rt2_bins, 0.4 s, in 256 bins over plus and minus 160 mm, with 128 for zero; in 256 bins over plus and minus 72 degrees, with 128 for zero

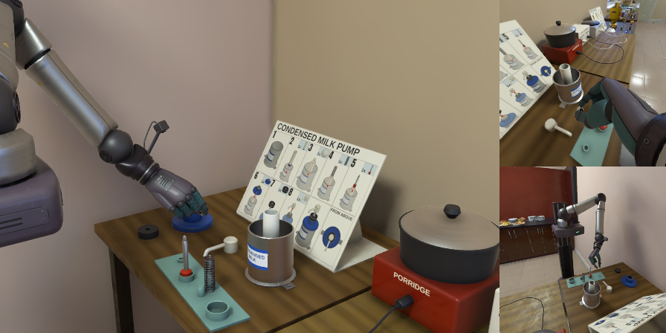R 498 119 156, 61 8 -79, 12 -99 0, 3, tips 15 34 124, 16 59 125, 7 45 62, -10 42 56, -22 42 51. Base. Camera -54 -857 644, 55 77 -33, 81 -58 0

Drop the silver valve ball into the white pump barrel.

0 173 82 164 128 128 143 255 128 128 128 128 128 128 128 128 128 128 128 128 128 128 128 128 128 128
